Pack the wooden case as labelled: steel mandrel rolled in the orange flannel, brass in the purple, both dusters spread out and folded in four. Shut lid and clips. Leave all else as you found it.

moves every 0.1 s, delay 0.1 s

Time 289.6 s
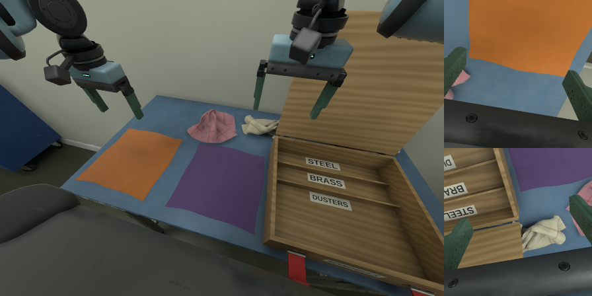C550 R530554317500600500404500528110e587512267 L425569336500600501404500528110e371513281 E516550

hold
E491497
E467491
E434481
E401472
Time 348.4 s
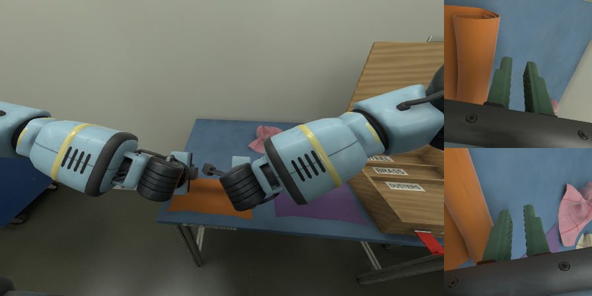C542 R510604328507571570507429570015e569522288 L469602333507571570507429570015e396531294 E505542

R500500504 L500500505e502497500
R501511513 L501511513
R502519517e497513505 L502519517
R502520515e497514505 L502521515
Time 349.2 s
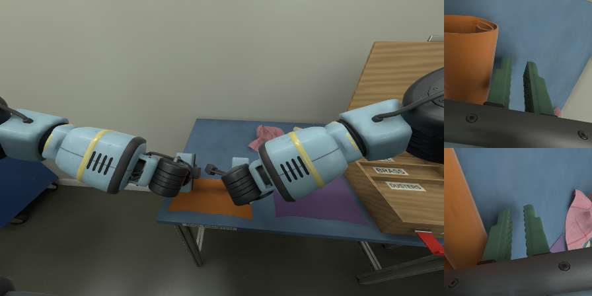C542 R511612335508571570507429570015e568527290 L470611340507571570507429570015e399535296 E505542

R499500493 L499499493
R499499490 L499499490
R498497488 L499497488
R499494486 L499495486
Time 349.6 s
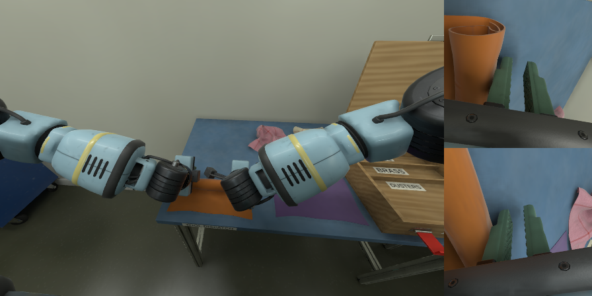C542 R510612331507571570507429570015e567527289 L470610336507571570507429570015e398535296 E505542

R499494484 L498494484
R498494484 L498494484e497494498
R498494484 L499494484e500493499
R498494485 L499494485
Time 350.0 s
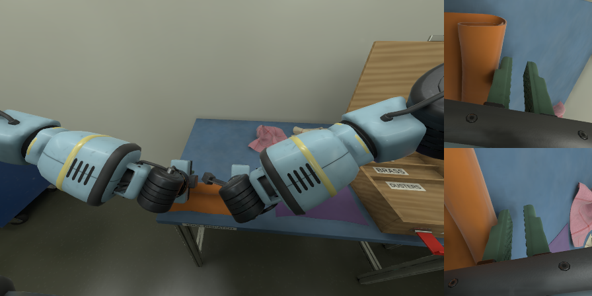C542 R510610325507571570507429570015e567526289 L469608330507571570507429570015e397534296 E505542

R498495485 L499494485
R498496484499500500500 L498495484
R498494484497500501500 L498494484497500500500
R498495484493500501500 L499495484493500500500
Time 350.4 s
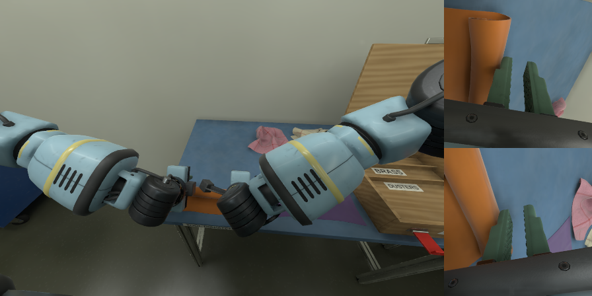C542 R509609319507571570507430571015e566525289 L468607323507571570507430571015e397534295 E505542

R499498484490500501500 L499497485490500501500
R499499485489500501500 L499499486489500501500
R498500487489500501500 L499500487489500501500e498490496
R498501489491500501500e504495497 L499500488491500501500
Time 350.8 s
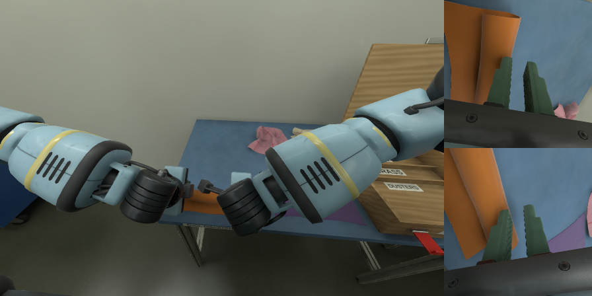C542 R509607312506581559508441580015e569523288 L468606317506581559508441580015e395531294 E505542

R500498493494500501500e503495497 L499497492494500501500
R500493497496500500500 L500493497496500500500
R500494499 L500494500
R500496500499500500500 L500496500499500500500
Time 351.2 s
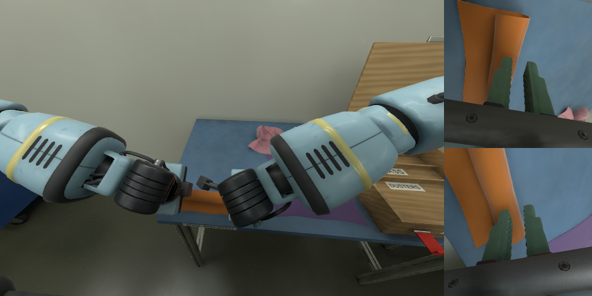C542 R508605309505585552508448585015e571520287 L468603314506585552509448585015e394527292 E505542

hold
hold
hold
R498499501497501500503 L497498502498500500500
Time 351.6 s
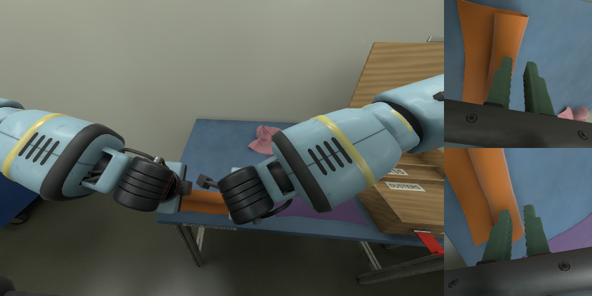C542 R508604309505586551508448585015e572519286 L468603314506586551509448585015e394526292 E505542

R495497502493501501509 L494495504497500500503
R492496503489500501500 L491492506496500501500
R490495504486500502507 L489490508494500501500
R488495505484500502500 L487488511493500501500
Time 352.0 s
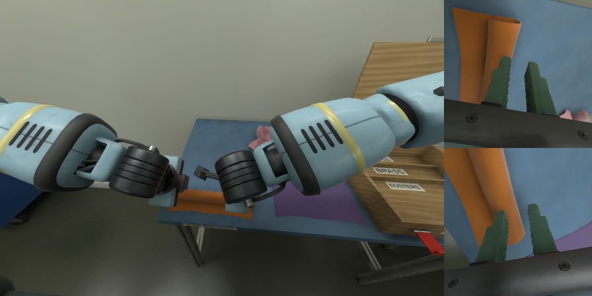C542 R506603310505591541509459591030e572520286 L465600315505588547509453588018e391525290 E505542

R488496505482500502507 L486487513493500500500
R487498504481500502500 L486487513492500500500
R486499503482500502500 L486487514492500500504
R485501503482500502500 L486487516492500499500
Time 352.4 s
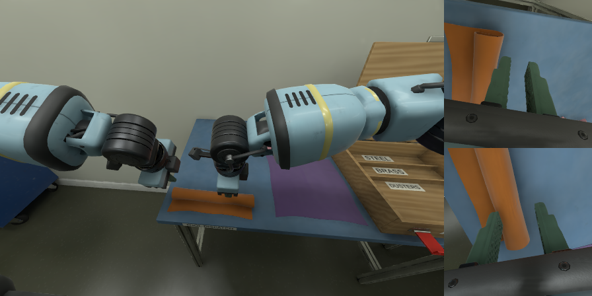C542 R500601312502599515510485598038e571524288 L459594321505593536509463593022e385523285 E505542

R484503503482500502504 L486487518492500497500
R484504503482500502500 L487486519492500495500
R484506503482500502500 L487486520492500494505
R485507502482500502500 L488488520492501494500e496502497
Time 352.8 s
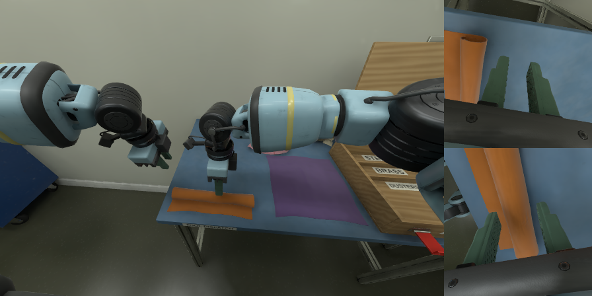C542 R493603314499599484510516598042e562535292 L452588330511597523508476597027e379524281 E505542

R487508501482500502503 L489489520492501495500
R491508500485500502500 L492490517492501495500
R495509498488501501500 L494492513492501495500
R498511497493501501500 L495494511493501496500
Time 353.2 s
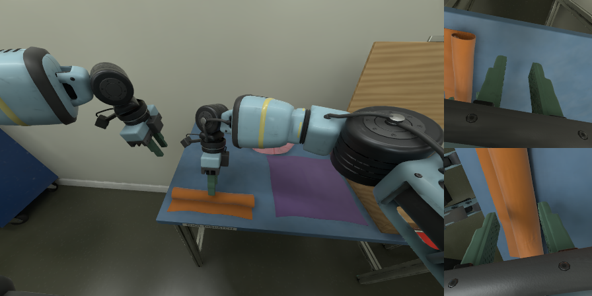C542 R489606314496592461509539592045e554544293 L449583337519598511508488599027e379525281 E505542

R500513496498500500500e499506500 L496494510493501496503
R500513494e501502500 L498496507493501497500
R500512493 L499497505494501497500
R500511494 L499498503496501497500
